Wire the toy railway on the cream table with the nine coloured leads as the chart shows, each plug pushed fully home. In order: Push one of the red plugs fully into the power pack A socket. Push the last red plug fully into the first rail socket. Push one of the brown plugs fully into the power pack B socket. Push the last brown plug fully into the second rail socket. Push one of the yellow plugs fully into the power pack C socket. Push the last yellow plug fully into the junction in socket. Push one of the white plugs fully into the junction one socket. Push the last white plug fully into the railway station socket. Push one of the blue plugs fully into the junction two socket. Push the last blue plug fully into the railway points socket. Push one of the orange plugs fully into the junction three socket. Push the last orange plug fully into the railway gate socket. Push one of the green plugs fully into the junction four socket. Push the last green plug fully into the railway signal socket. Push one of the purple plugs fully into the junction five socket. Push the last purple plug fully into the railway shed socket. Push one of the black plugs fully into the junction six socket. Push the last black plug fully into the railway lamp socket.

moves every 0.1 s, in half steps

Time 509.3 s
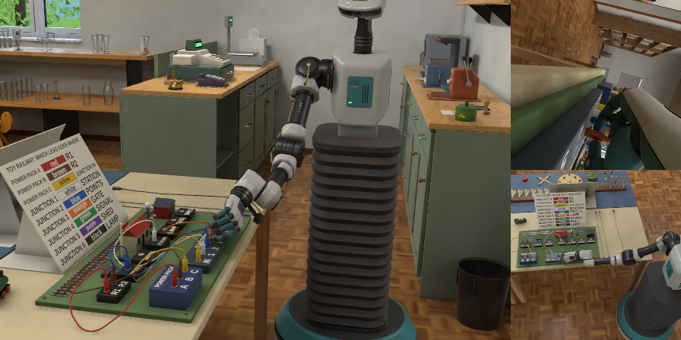C516 R472658629419546463541500409007t515531607i518561608m507545563r490543556l478542551e532623740

R520482510t501495500i499507500m500499506r500499503l501497504
R540474518t501498500i499503500m500500506r500498507l500499504
R553462525t502501500m500500506r500499504l500499503
R551452524m500499505
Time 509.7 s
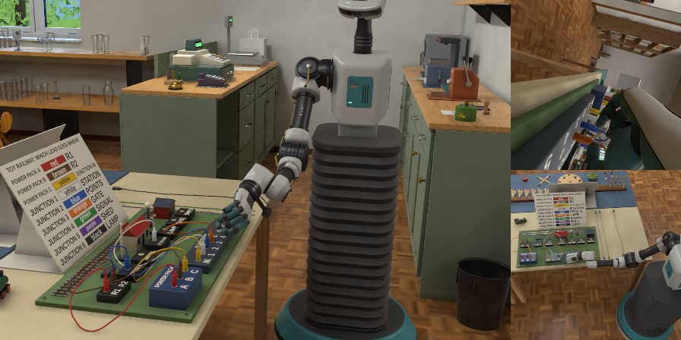C516 R480652633419545463542500409012t517528607i517566608m507544571r490540562l478540556e536628744

R540428520r500500502l500500502
R527410515501500498500l500500502
R516398519505500491500m500500501r500500502
R511406528509500482500r500500502l500500502
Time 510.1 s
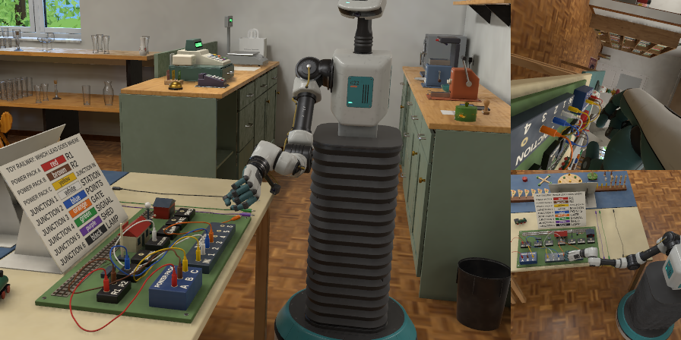C516 R485635637421549464542500409011t518529607i517566608m507543574r490540564l478540558e539630746

R503434537514500475500r500500502
R494468543517500468500
R490490543520498465500l501499501
R489494541518498464500
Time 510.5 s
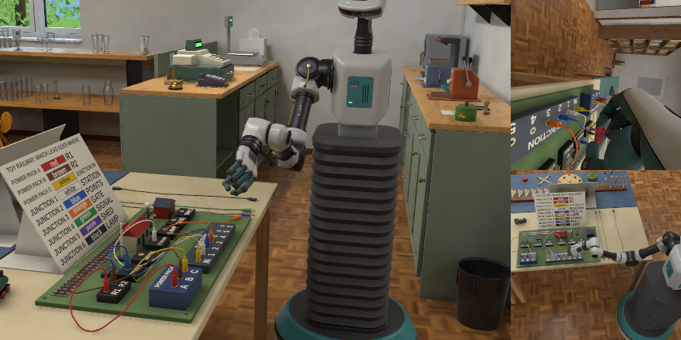C516 R484630644432567469543501410011t518529607i517566608m507543574r490540566l478539559e533628746

R489496539518498464500
R489496539518498464500
R489496539518498464500
R489496539518498464500
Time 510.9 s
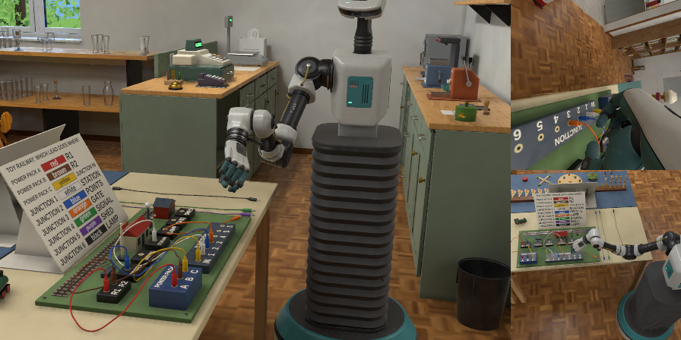C516 R482631653454586479545502411011t518529607i517566608m507543574r490540566l479539560e521625747

R489496539518498464500
R489496539521498463500
R489498539521498463500
R488496536518498464500
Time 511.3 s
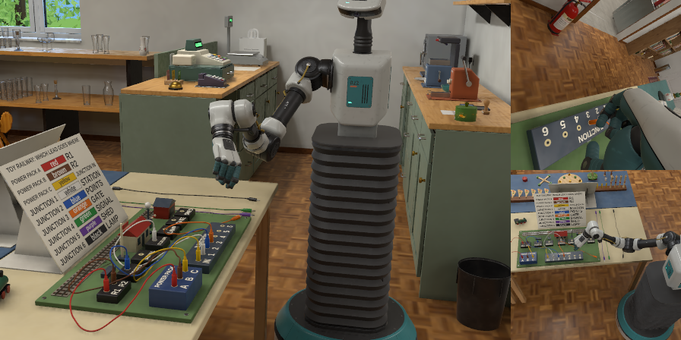C516 R481632660475596489546502411011t518529607i517566608m507543574r490540566l479539560e510619749

R487498538518498464500
R487498538518498464500
R489500539518498464500
R489500539518498464500
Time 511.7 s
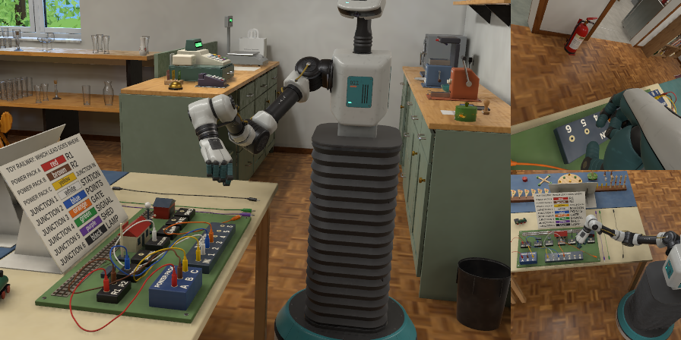C516 R479633669503600504548502413011t518529607i517566608m507543574r490540566l479539560e500613751

R489500541518500464500
R489500541517498466500
R489502539517498466500
R491500535516498470500
